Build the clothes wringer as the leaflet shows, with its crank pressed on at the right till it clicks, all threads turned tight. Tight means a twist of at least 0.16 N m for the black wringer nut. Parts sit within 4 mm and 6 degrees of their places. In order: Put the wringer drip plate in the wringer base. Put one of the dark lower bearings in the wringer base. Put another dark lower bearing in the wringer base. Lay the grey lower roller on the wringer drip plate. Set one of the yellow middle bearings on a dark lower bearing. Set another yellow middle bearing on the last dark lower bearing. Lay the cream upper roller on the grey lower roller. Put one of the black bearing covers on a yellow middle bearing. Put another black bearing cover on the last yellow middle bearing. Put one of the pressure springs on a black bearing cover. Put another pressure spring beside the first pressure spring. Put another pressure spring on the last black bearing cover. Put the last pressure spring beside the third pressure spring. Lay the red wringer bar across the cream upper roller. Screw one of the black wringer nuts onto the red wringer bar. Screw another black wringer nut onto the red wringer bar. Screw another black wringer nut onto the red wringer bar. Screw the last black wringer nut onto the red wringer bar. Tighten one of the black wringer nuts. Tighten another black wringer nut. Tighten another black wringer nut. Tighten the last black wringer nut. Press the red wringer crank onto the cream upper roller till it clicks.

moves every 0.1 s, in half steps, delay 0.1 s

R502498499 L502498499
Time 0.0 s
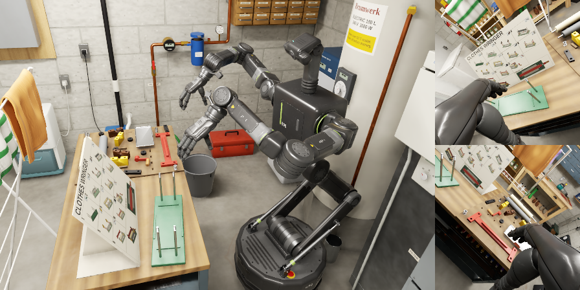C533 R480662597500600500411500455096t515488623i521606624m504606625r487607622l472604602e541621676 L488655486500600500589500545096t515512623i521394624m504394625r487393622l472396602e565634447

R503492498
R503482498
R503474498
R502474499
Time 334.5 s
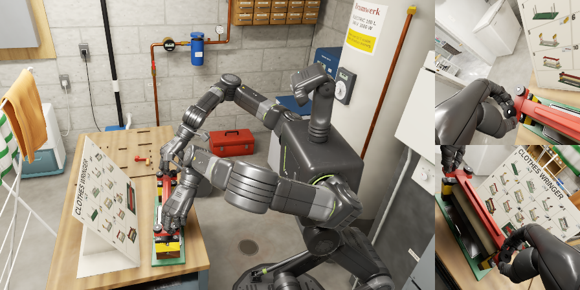C533 R467680487500600500414500449019t515530624i524564625m506564625r490541558l479540552e519627572 L476680420500600500559500581019t516470624i524437625m506436625r491459558l479459552e525604375

R501498497500612500500e452464421 L501498497503610501500e554520404
R501498497500616500500r500502499l500501499 L501498497501614502500
R502496499501614502500 L502498496501612502500t499483495r500499499
R502496499502602499500e459486410 L501498497501600502500e545538432
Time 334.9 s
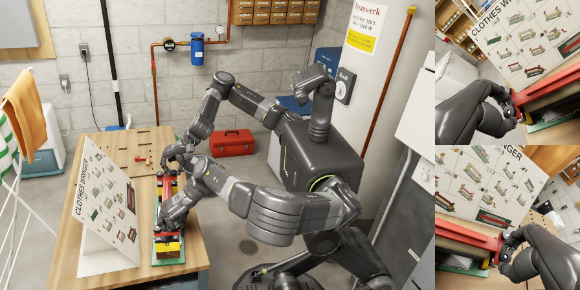C533 R467680487500600500403500523019t515529624i524563625m506563625r490542556l478541551e510621558 L476680420501600500599499517019t516471624i524437625m506436625r490458557l478458551e535607357

R502498499502586499500e475472417 L501498497503586501500
R503498501500580500500e490452422 L500496500502578499500
R503496501500578500500e499444421 L500498500502578499500
R501496502499578498500e502454426 L500498500500576500500e494564475
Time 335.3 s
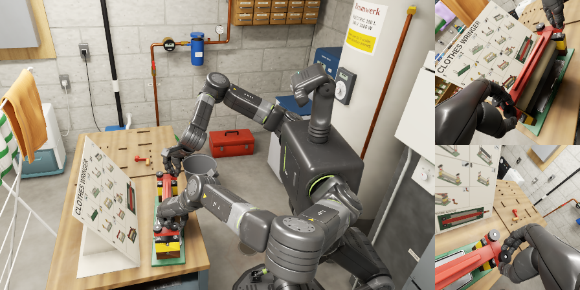C533 R467680487500600500437499578019t515529624i524563625m506564625r490543556l478542551e504615541 L476680420501600500588499453019t515470624i524437625m506436625r490458556l478458551e542614346

R501496502499576498500e498474436 L500496500501576502500e485588479
R503498501500582500500t501509498i499496499m500496499e499480437 L500496500502582499500t499491498i499504499m500504499e470600493
R503498501500592500500t499500500i500499500m500499500e495496442 L500498500501592497500t499500500i500501500m500501500e458604512
R503496501500592500500t500499500i500501500m500501500 L500498500502592499500t500501500i500499500m500499500e451590527
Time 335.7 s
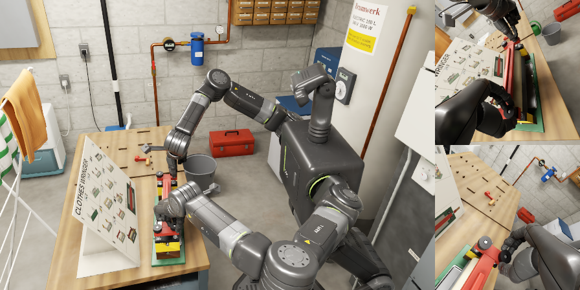C533 R467680487500600500489500599019t515529624i524564625m506564625r490543556l478542551e504608527 L476680420500600499550499413019t515470624i524437625m506436625r490458556l478458551e540629343

R501498502500558500500t500499500i500501500m500502500 L501498502503560498500t500502500i500499500m500498500
R503496501500512500500t501498500i500502500 L504496502502514499500t500502500i500499500m500497500
R505496501498460501500t501498500i500503500m500502500 L505494501499460498500t500502500i500498500m500497500
R505494501498420501500t500496500i500503500m500503500 L504494500499420498500t500503500i500497500m500497500
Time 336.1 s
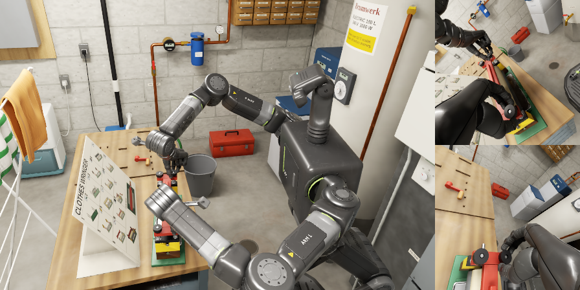C533 R466680487500600501530499595024t514527625i524566626m506566626r490543556l478542551e503610521 L475680420500600500511500401024t515473625i525435626m506434625r490458556l478458551e533641346

R501494502500404500500t500497500m500503500e517472536 L503494501500404500500
R501496502500406500500r500498504l500499504 L502496503501406502500
R499498503500408500500i500501500r500499503l500499503 L500496504500408500500
R501500502500410500500m500500499r500498507l501498506 L500498504500410500500i499499500r500501504l500500502e495468510
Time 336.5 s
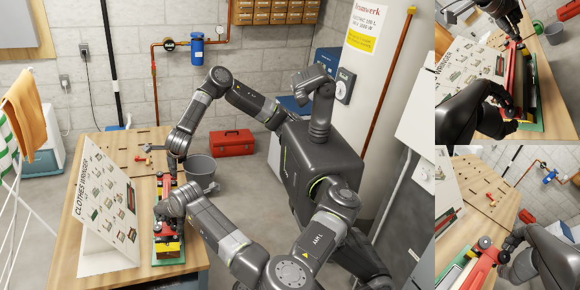C533 R467679486500600500471500596030t515524625i524569626m506569626r490543557l478541551e506605529 L476679419500600500565500424029t515476625i525432626m506431625r490458556l478458551e540635341

R501498502500412500500r500499504l500500503 L500498504500410500500l500500503
R502498503500410500500t500501500r500500504l500500503 L501498502500408500500r500501503l500501504e470466532
R502498503500398500500r500500502l500500502 L501498502500396500500r500501505l501502505
R502498503498388501500r500500502 L499496503500386500500r500501505l500501503
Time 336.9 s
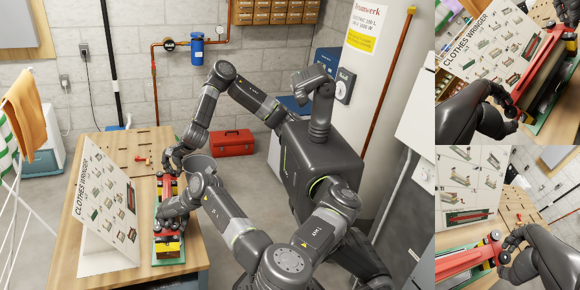C533 R466679487500600501419500559031t515524625i524569626m506569625r490541563l478540556e510604542 L476679420501600500598499478030t515476625i524431626m506431625r490459560l478459554e538629345

R502500503497386499500r500500502 L500498504498384501500m501499500r500501505
R501498502499388498500r500500502l500500501e541542594 L499496503498386501500r500500502l500500502e436474591
R501498502500398500500r500499501 L501498502500396500500r500500501e451460589
R502496499498410501500r500499501 L503498498499408498500r500500501e468442585
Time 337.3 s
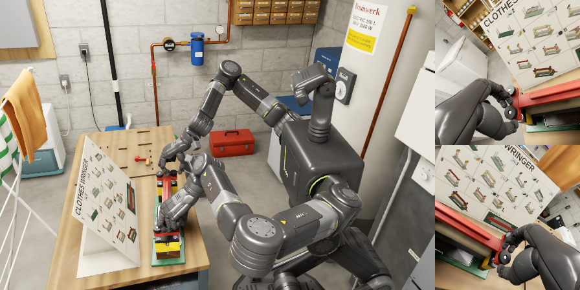C533 R467679487501600501402501483030t515524625i524569626m506569625r490541565l478540558e518611563 L475679420500600501584500555030t515476625i524431626m506430625r490460565l478460558e525624360

R502496499498418501500l501499501 L503498498499418498500l501501501e479434585
R502498499498422501500 L504498500499420498500e488434584
R500502500500422500500e492564521 L502500499500420500500e490452576
R500502500500422500500e480584512 L502500499500422500500e491468569
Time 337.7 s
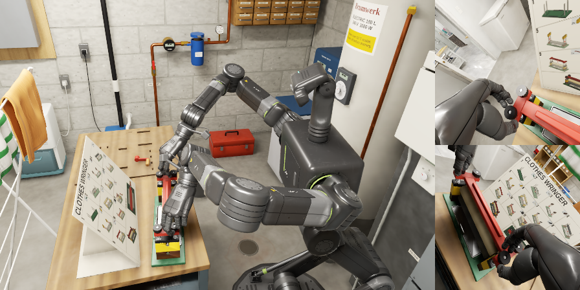C533 R467679487500600500429500429030t515524625i524569626m506569625r490540566l479539559e522617572 L476679420500600500537500593031t515476625i524431626m507430625r490460566l479461559e520611376

R502502499500416500500t500505500i500495500m500497500e471594499 L501502497500418500500t500495500i500505500m500504500
R502500499500408500500t500506500i500494500m500496500e461594479 L502500499500410500500t500494500i500506500m500505500
R503500498500402500500i500494500m500496500 L503500498500404500500t500494500i500506500m500505500e481522535
R502498496498428501500t500501500i499498500m500496501 L502498496500432500500t500495500m500505500
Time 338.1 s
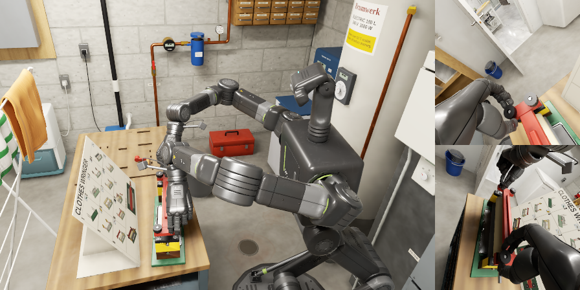C533 R467680487500600500481500402024t515528625i524566626m506567625r490540566l479539560e516635571 L475680420500600500478500597024t515473625i524434626m507433625r490460566l479461560e517609388

R502494496498466501500m500496500 L502496499500470500500t500500499i500501500m500506500
Rt500500499m500495500 Lt501494498i499504499m499503499r500500499
Rt500503499i500498499m500499499 L504498500t502487496i499507498m499505497r500500497l500500498
Rt500509498i500495499m500497499r500500499l500500499 Lt502480495i498510497m499508496
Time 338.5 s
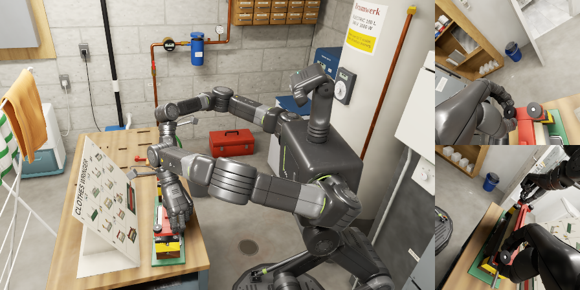C533 R467679487500600499513499401022t515527625i523564626m506563626r490540566l479539560e512639567 L475680420500600500449500586021t515472624i524436626m506435626r490460566l479461559e516611391

R502498499501516502500t501514497i499493498m500495497r500500497l500500497 L502498499500514500500m500508496r500500497l501500497e503494501
R502498499503552501500t501515496i499493498m500493497l501500497 L503498498500550500500t501482495r500500497
R503498501501584502500r500500497 L503498498500584500500t501485495r500500497l501499497e519474477
R502498499500594500500i499493498r500500497l501501497e535466535 L503498498500594500500i499509497m500507497r500500497
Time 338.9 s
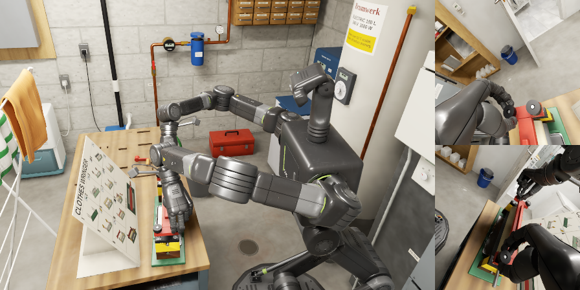C533 R466680487500600501489501401019t515529624i524563626m506563625r490540564l479539557e516637572 L475680420500600500470500595019t516470625i524436626m506436625r490460562l479461556e518608389

R502498499500590500500t502515496i499491497m500492497r500500497 L503498498500590500500t500484495i499510497m500507497r500500497l500500498
R502498499500588500500t502516495i498490497r500500497 L502498499500588500500t499482495r500500497l500500498
R502498499500590500500t502515496i498491498r500500497l500500498 L501498497500588500500t499483495m500507497l500500498e529484447
R502498499500590500500t503516495i498491497l500500498e491466482 L501498497500588500500r500499498l500499498
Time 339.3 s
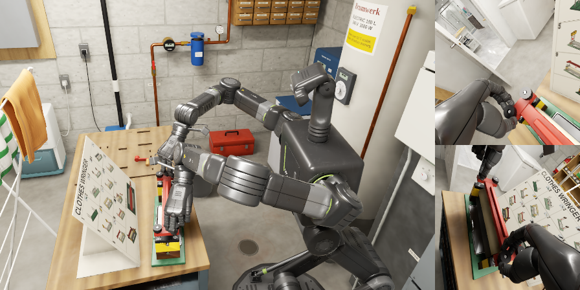C533 R467680487500600500432500427019t514530624i524563625m506563625r490540560l479540554e519630574 L476680420500600500534500594019t516471624i524437626m506436625r491460559l479460553e523604380

R502498499500592500500t503517495i498490497m500491496r500501497l500500498 L502498496500590500500
R501498497500602500500t503515496i498491497m500492497l500501498 L502498496502600499500
R501498497500610500500t502513496e452464426 L501498497502608499500r499499499l500499499e550518406
R501498497501616502500t502513497i498492498m499493498r499501499 L501498497502614499500
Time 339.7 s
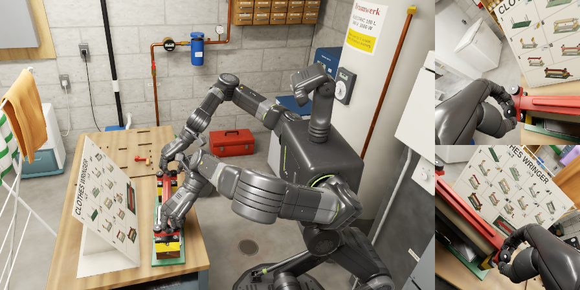C533 R467680487501600500403501477019t515530624i524563626m507563625r491540557l479540552e516626568 L476680420500600500580500559019t515471624i524437626m506436625r491459557l479459552e529604368

R502498499501616502500t502516495i499491497m499493497l500501499 L502498499501614502500e555538410
R502498499502606499500t503518495m500492497r499502499 L502498499501604502500r500498499
R502498499502592499500l500501500e470476415 L502498499501590502500
R502498499499582498500m500492497e484458421 L500498500502582499500
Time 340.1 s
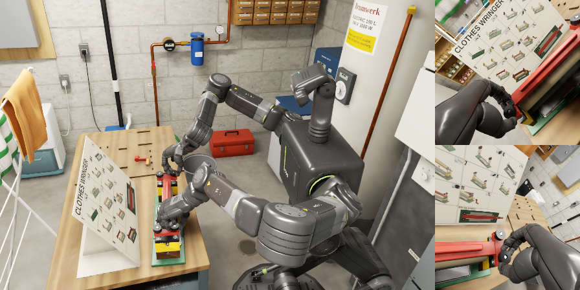C533 R467680487500600500415500553019t515529624i524562625m506563625r490541556l478542551e506621550 L476680420500600499599500485019t515471624i525437626m506436625r490458556l478458551e539611351

R502498499500578500500e496444420 L500498500502578499500
R502498499499578498500e503444421 L500498500503576501500e502554476
R502496499499578498500e501462429 L500496500501576502500e489576478
R502496499500582500500t502512497i498494499m500495498e498480438 L500498500500580500500t500488497i499506498m500505498e472594489
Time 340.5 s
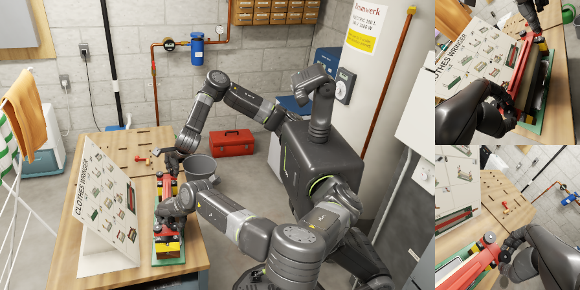C533 R467680487500600501457499590018t515529624i525563625m506563625r490542556l478542551e504611534 L476680420501600500575500434019t515471624i525437626m506436625r490457556l478458551e542619344

R501498502500590500500t500503500i500498500m500498500e496488437 L500498500500590500500t500497500i500501500m500501500e461604505
R501498502498596501500t500499500i500500499m500501500 L501498502500598500500t500501500i500499500m500499500e450598526
R502498499498572501500t500498500i500501500 L501498502501574502500t499502500i500499500m500498500
R503498501499528498500i500502499m500501499 Li500499500m500498500
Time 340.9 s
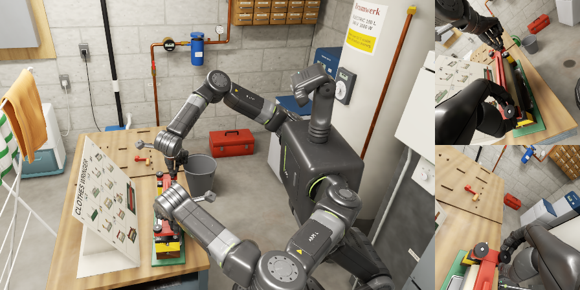C533 R467680487500600500519500598021t514528625i525563626m506564626r490542556l478542551e504608522 L475680420500600500523500403021t515471625i525435626m506435625r490457556l478458551e535638345

R504496502499474498500t501497500i500502500m500501499e507486503 L504494502498474501500t500502500i500498500m500497500
R505494501500430500500t500496500i500505500m500504499r500499502l500499501 L504494500497430499500t500504500i500496500m500497500
R504492500500406500500t500497500m500505500r501497503l501498505 L504492500500408500500
R503496501500404500500i499503500m500503500r500498506l500499503 L504496502500406500500t500502500i499497500r500501502l500501502
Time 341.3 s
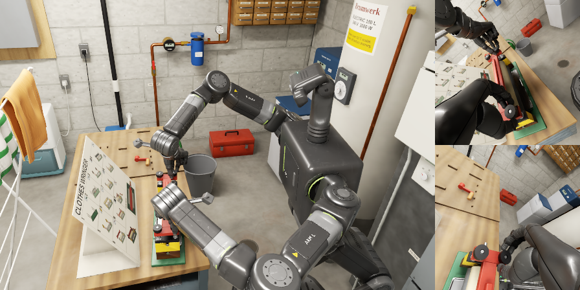C533 R466679487500600500509500600026t515525625i525566625m506567625r490542557l478542551e505606523 L475679420500600499532499405027t515474625i525433626m507432625r490457556l478458551e537639344

R499498503498408501500r500499504l501498506 L500498504500408500500r500501504l500501504
R500500504498412501500r500500503 L500498504500408500500l500501503
R499498503500412500500r500500502 L502498503500408500500r500501506l501501505e489462516
R501498502500410500500r500500502l500500502 L502496503501408502500r500500504
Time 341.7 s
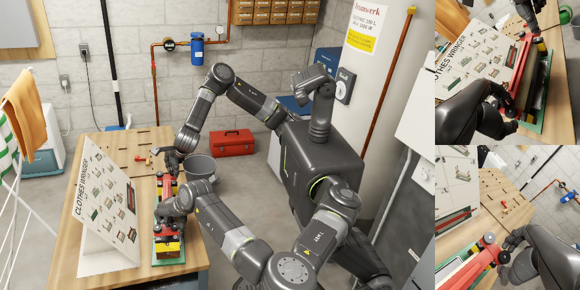C533 R467679487500600500439500580031t515524625i524569625m506570625r490540562l479539558e509603537 L476679420501600500587499451031t515476625i524430626m507431625r490458560l478460554e540631343

R503498501500402500500r500500502 L501496502501400502500r500500503l501501504
R504500502500390500500t500501500r500500502 L501500502500388500500r500500502l500500502e440472563
R502498503500386500500r500500502e541530606 L499498503500384500500l500500502
R502498503497388499500 L499496503498388501500r500500502l500500501
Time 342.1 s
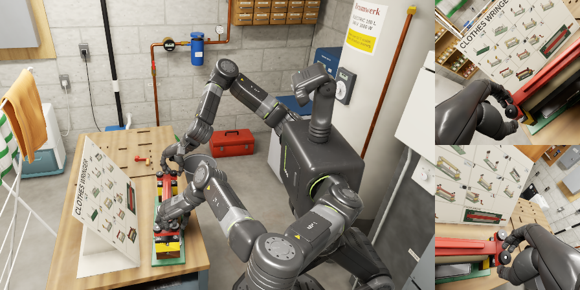C533 R467679486500600501404500528031t515524625i524569625m506570625r490540565l478539559e513606551 L476679420500600501599499512031t515476625i524430626m507431625r490459564l479461558e533626350

R501498502497394499500e538540582 L501498502499394498500r500501501e442472589
R501498502498408501500 L503498501499406498500r500501501e461448589
R501498502498418501500 L503498501499414498500e477434585
R502498499500422500500 L503498498500420500500e486436581
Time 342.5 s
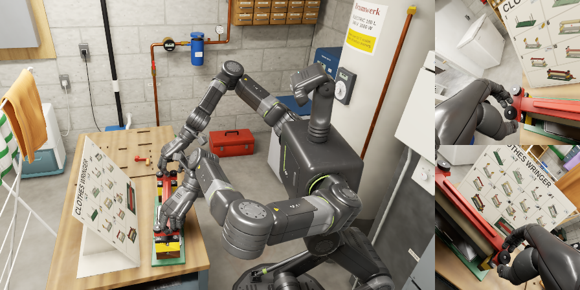C533 R467679487500600500410500456030t515524625i524569625m506570625r490540566l478539559e521613568 L475679420500600501565500576031t515476625i524430626m507431625r490459565l479461559e522619367

R500498500500422500500e495554522 L503500498500422500500e490450576
R501500497500424500500e484578517 L502500499500424500500e492460571
R502504499500422500500t500503500i500499500m500499500e475590506 L502502499500424500500t500497499i500504499m500501500e488482561
R502502499500412500500t500506500i500496500m500495500e464596487 L502500499500414500500t500494499i500507499m500505500
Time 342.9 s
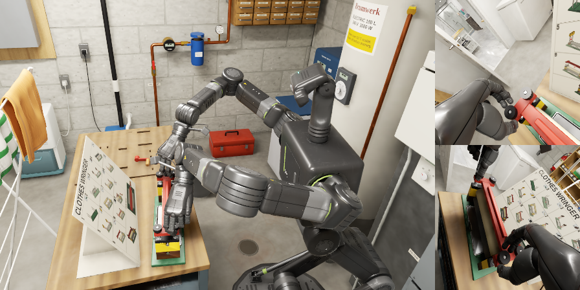C533 R467679487500600500452500412030t515525625i524569625m506570625r490540566l478539559e519628573 L476680420499600500508500600031t515476625i524430626m507431625r490460566l479461559e519607385

R502500499500402500500e457582468 L501500497502404499500t500494500
R502498499498414501500t500505500i500496500m500495500 L501498497502416499500i500505500m500505500e484518531
R502496496498452501500t500499500i500496500m500499500 L503498498500454500500t500501500i499500500m500501500
Rt500503499i500499500 Lt501495498i499502499m500503498l500500499
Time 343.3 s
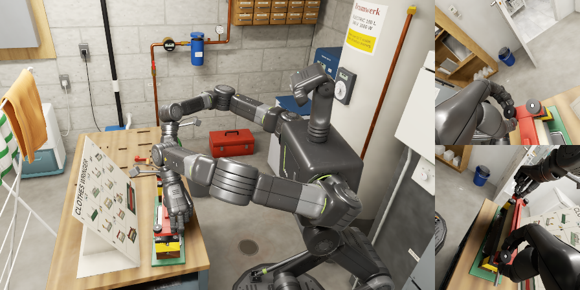C533 R466680487500600500506500400022t515528625i524566625m506566625r490540566l478539559e513639568 L475680420500600500454500589022t515472625i524436625m507434626r490460566l479461559e516611390

Rt501511497i499497499m500497499r500501499l501500499 Lt502488496i499504498m499507497r500500497l500500497
Rt502517495i499495498m500494497r500500497l501500497 Lt502483495i499508498m499508497l501500497
R503498498501504502500t502518495i499494498m500493497 L502498499500506500500t501484496r500500497
R502498496501536502500i499493498m500493497r500500497 L501498497500536500500t500485496r500500497l501499498
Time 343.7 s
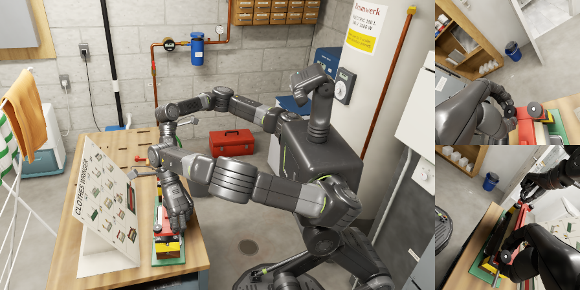C533 R467680487500600499512499401021t515529624i524565625m506565625r490540565l479539558e512639567 L476680420500600500449500586020t516471624i524436625m506436625r490460563l479461557e516610391

R502496496502574499500r500500497l501500498e530478533 L502498496500574500500i499509498l500500498
R503496498500594500500t503518494i499493498m499493497l501500498 L503498498500594500500t500488497i499507498m500506498r500500497l500500498e520474471
R503496498500592500500t503515495i499494498m499494498r500500497l500500498 L503498498500592500500t500490497i499506498m500505498r500500497l500500498
R501498497498588501500t503517495i499493498m500493498r500500497l500500498 L501498497502588499500t500488496i498507498m500506498l500499498
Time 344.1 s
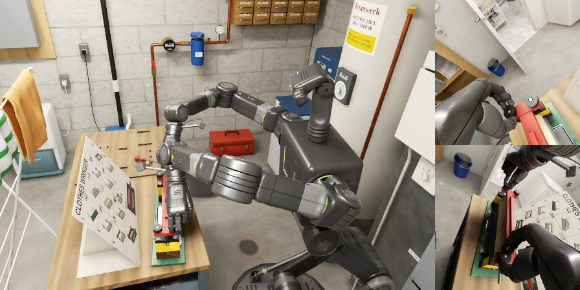C533 R467680487500600501470501405020t514530624i524565625m506565625r490540561l479539555e517635573 L476680420500600500489500599019t516471624i524436625m506436625r490460561l479460555e519607388

R501498497500588500500m500492498l500500498 L501498497502586499500t500486496r500499497l500499498e526484451
R502496496500588500500r500501498l500501498e495462484 L502498499501586502500t500485496i499508498m500507498l500499498
R501496497500588500500 L502498499501586502500
R501498497500594500500e471462457 L501498497500592500500t500487496i499506498m500505498r499499499l500499499e537502426
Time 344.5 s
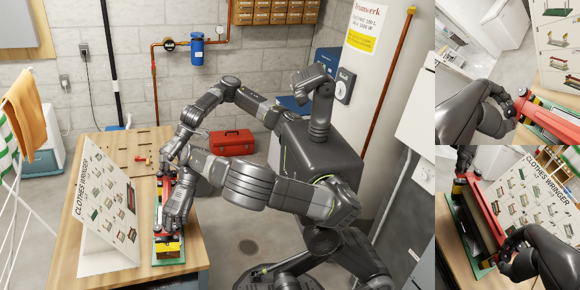C533 R467680487500600500416500446019t515530624i524565625m506564625r490540558l479540552e518627572 L475680420500600500556500583019t515471624i524437625m506436625r491459557l479459552e526604374

R501498497500606500500r499501499l500501499 L501498497500604500500t500490497i499505498m501504498
R501496497503614501500 L503498498500612500500r499498499e554522404
R501496497503616501500e447468401 L503498498502614499500t500487496m500505498
R499496498502614499500t502518495m500493497r500501499l500501499 L502498499502610499500t501485496i499507498m500506498
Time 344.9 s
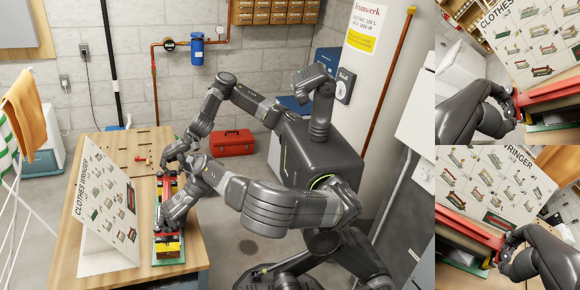C533 R467680487500600499400500506019t515530624i524565625m506564625r490541557l478541552e512622562 L476680420500600500594500533020t514471624i524437625m506436625r490458556l478458551e533606361

R500496500502600499500e462486411 L502498499501598502500m500507498e543538436
R500498500502586499500e475474417 L502498499501584502500
R501496502502582499500e491450419 L500498500500580500500
R501496502502580499500e498446419 L500498500502576499500i498508498
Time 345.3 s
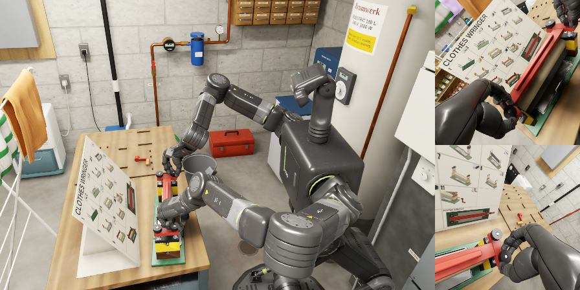C533 R467680487500600500433500575019t514530625i524564625m506564625r490542556l478542551e504615540 L476680420500600500590500457019t515470624i524436625m507436625r490457556l478458551e542614346

R501496502502580499500e501456425 L500498500502576499500e494570475
R501496502500578500500t503516495r500501500e500472434 L500498500500576500500t500486496i498507498e481592481
R501498502499584498500t501507498i499497499m500497499e499484437 L501498502500584500500t500494498i500503499m500503499e470604497
R501496502499594498500t500499500i500501500m500501500r500499500 L501498502499592498500t499500500i501500500m500499500e456606515
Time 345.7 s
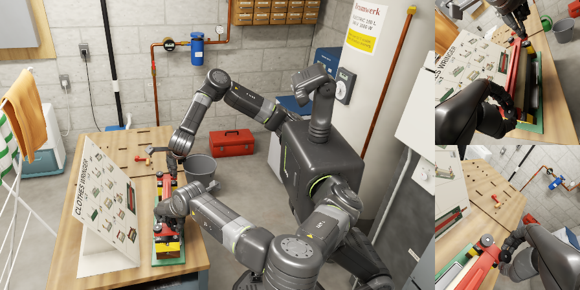C533 R467680487499600500476500597019t515530625i524564625m506564625r490542556l478542551e504609529 L476680420500600500560500420019t515471624i524436625m507436625r490457556l478458551e541625343

R503496501499588498500t500499500r500499500 L501498502501588497500t499501500i500499500
R503498501501554497500t500499500i500502500m500501500 L503498501501556497500t499502500i500499500m500498500e468544524
R505496501499508498500t500498500i500502500m500501500e499498491 L504496502501510497500t500502500i499499500m500498500
R505494501500456500500t500496500i500504500m500503500e510480508 L505496501499456498500t500503500i500498500m500497500
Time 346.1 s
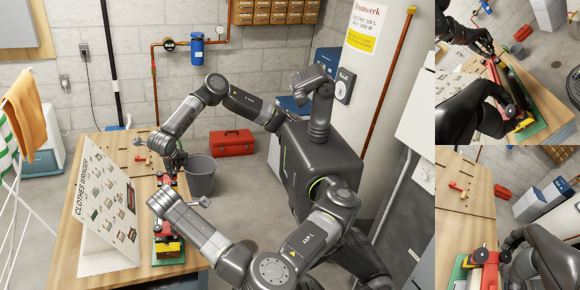C533 R466680487500600500531500595023t514528625i524566625m506567625r490542556l478542551e503610522 L475680420500600500510500401023t515472624i525434626m507435625r490457556l478458551e533640346

R505492501500418500500i500502500m500504499 L505494501500418500500i500497499
R504496500500406500500t501497500m500502500r500500502l500499501 L505494501500406500500i500498500m500498500
R501498502500406500500r500500504l500498504 L502496503500406500500r500501502l500500502
R499498503500410500500r500499503l501497504 L500498504500408500500r501503504l500501503
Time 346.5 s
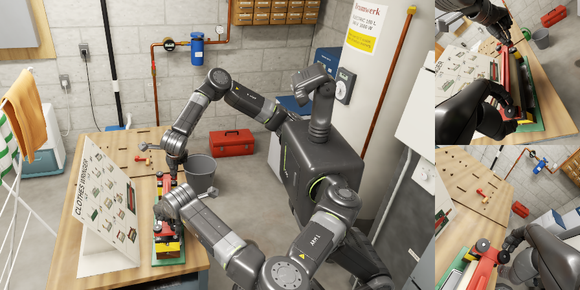C533 R467679486500600500477500597030t514524625i524569625m506570625r490541557l478541551e506605529 L476679419501600500560499420029t515475624i524431625m507431625r490457556l478458551e540636341

R499498503499410498500i500501501r500499506l501499505 L500498504500410500500r500502506e496462509
R501498502500410500500 L502498503500410500500t500501500r500501504l501502505
R504498502500410500500r500500504l500500503 L501496502500406500500r500500502l500501503e469466533
R504498502500398500500r500500502l500499502 L501496502500396500500r500500502l500500503
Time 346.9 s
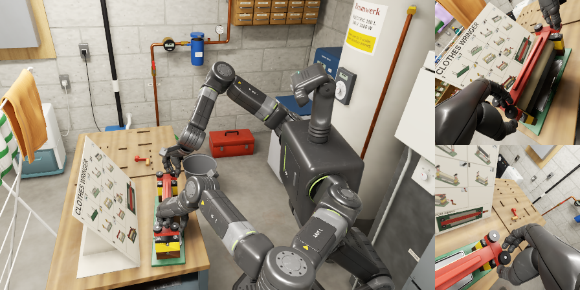C533 R466679487500600500428500569031t515524625i524570626m506570625r490540563l479540556e509604539 L476679420501600500593499464029t515475624i524431626m507431625r490460561l478460555e539630343

R501498502497388499500r500500502l500500502e540524607 L499498503500386500500r500500502l500500502e438466571
R502498503497386499500 L500498504498384501500r500500502
R502498503500390500500t500501500 L502498503498388501500r500500502
R501498502500400500500e534538571 L504498502499398498500r500500502l501500501e450468587
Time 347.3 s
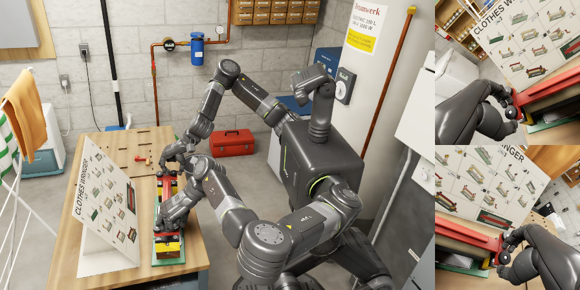C533 R467679487501600500400501500031t515524625i524570626m506570625r490540565l478539559e516609559 L475679420500600501592500539030t515476624i524431626m507431625r490460564l478460558e528624356

R500498500498412501500 L502498499499410498500r500500502e468444585
R502498499498420501500 L502496499499418498500e483428583
R502498499498422501500 L503498498500420500500l500501501e489436582
R502500499500422500500e491564520 L502500499500422500500e490454576
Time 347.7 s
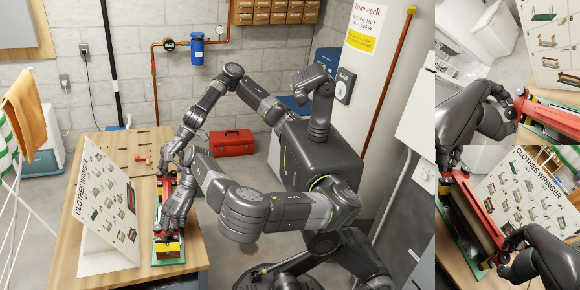C533 R467679487500600501421500439030t515525625i524570626m506570625r490540566l478539559e522616571 L475679420500600500548500588030t515476624i524431626m507431625r490460566l479460559e521614373

R500502500500420500500e480588512 L502502499500420500500e490468572
R500502500500416500500t500505500i500494500m500495500e470594497 L502502499500418500500t500496500i499505500m500505500
R502500499500406500500t500506500i500493500e460592477 L501500497500408500500i499506500
R502498496500402500500t500506500i500493500m500495500 L502500496500406500500t500496500i500506500m500505500e480524533
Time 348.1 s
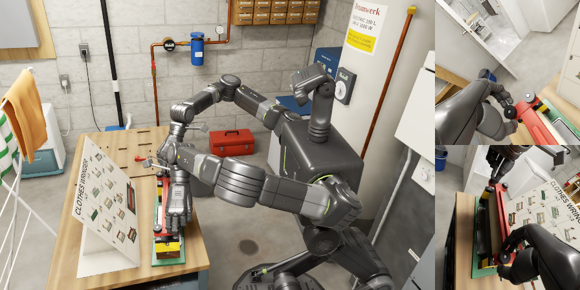C533 R466680487500600500473500404025t515527625i524567626m506567626r490540566l478539559e516635571 L475680420499600500485500599026t515474624i524433626m507433625r490460566l478461560e517609388

R502498496498432501500t500501500i500498500 L503500498500434500500t500496501i500501500m500501500
R502496496498470501500t500506498i499495498m500497499 L503496501500472500500t501499499i500502499m500502499
Rt500514496i499493498m500495498r500500497l501500498 Lt501492498i499505499m499505498r500500498l500499498
Lt502487496i499508498m499509497r500500497l501500497
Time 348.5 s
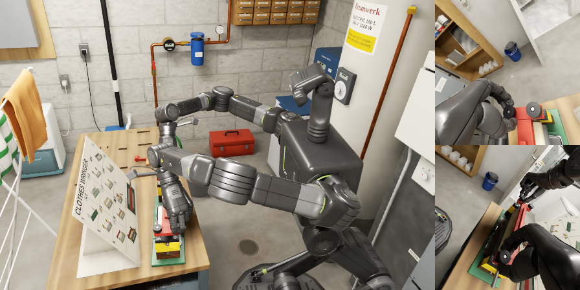C533 R466680487500600499512499401021t516528625i524564626m506564625r490540566l478539559e512639567 L475680420500600500449500586022t514472625i524436626m507434626r490460566l478461560e516611391

Rt501514496i499493498m500495498r500500497l501500497 Lt501484495i498510497l501499497
R503496498501518502500r500500497 L503498498500520500500i498511497m500509497r500500497l501499497e504490502
R502496499503556501500t501514496l500500498 L503498498500556500500r500500497
R503496501501586502500m500495498r500500497l500500498 L503498498501586502500t501485496l500500498
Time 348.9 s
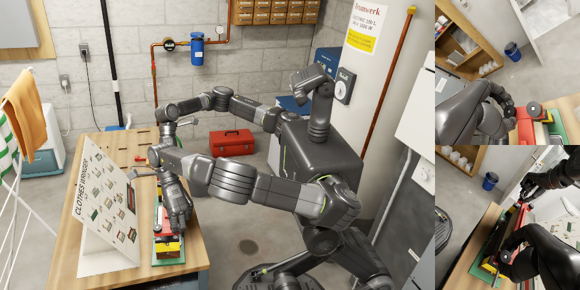C533 R466680487500600500509500400019t515529624i524563626m506563625r490540562l479540556e513639568 L475680420500600500453500588019t515470624i524437626m506436625r490460563l479460557e516610391

R502498499500596500500t502515496i498493498m500494498r500500497l500501498e535466535 L503498498503594501500r500500497l500500498
R503498498500590500500i498491498l500501498 L502498499500590500500
R501498497500588500500t503517495i498491497m500492497r500501497l500501498 L502498499500588500500t500484495m500507497r500499497l500499498e526478458
R501496497500588500500i498490497l500501498 L502498499500588500500
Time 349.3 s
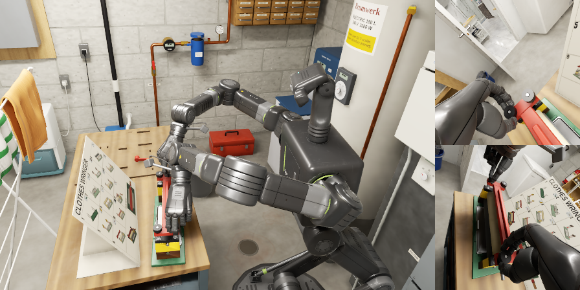C533 R467680487500600501443500418019t514530624i524563626m506564625r490540559l479540553e520632574 L476680420500600500520500598019t516471624i524437626m506437625r490460559l479460554e522605382

R502496499500592500500e488464477 L502498499500590500500r500499498l500499498
R502498499500594500500r499501499l500501499 L502498499500592500500
R502498499500602500500 L502498499500600500500e543506417
R502496499500612500500 L503498498502608499500r499499499l500499499
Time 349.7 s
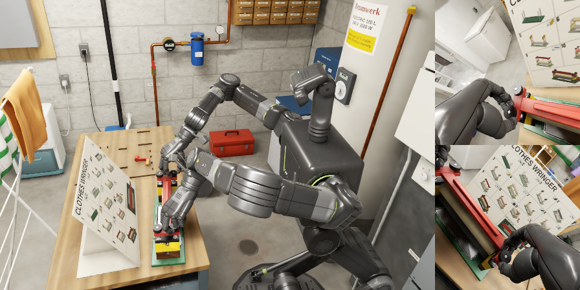C533 R467680487500600500408500461019t514530624i524563626m507564625r490541557l478541552e517627571 L475680420500600500570500572019t515471624i524438626m506437625r490459557l478459552e527604372

R502496499501616502500t503518495r500502499e448466407 L503498498502614499500e557530402
R501496497501616502500 L503498498500614500500
R502496499500606500500 L503498498501604502500
R502496499500590500500e472478419 L502498499501590502500e534534449
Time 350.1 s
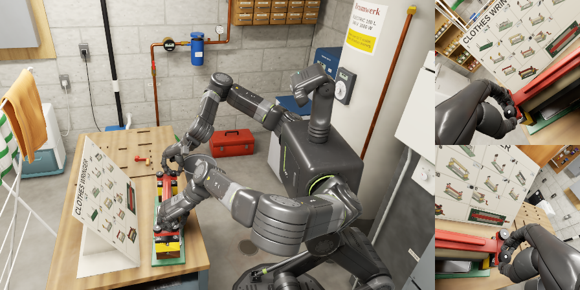C533 R467680487500600500412500547019t514529625i524563626m507564625r490543556l478542551e506621550 L476680420500600500600500492019t515471624i524437626m506437625r490458556l478458551e540611350

R503498501502582499500e486454419 L502498499500582500500
R503496501502580499500e497440418 L502498499500578500500
R503496501499578498500e503444421 L502498499502576499500e499560475
R501496502500576500500e502466433 L500498500502576499500e484582477
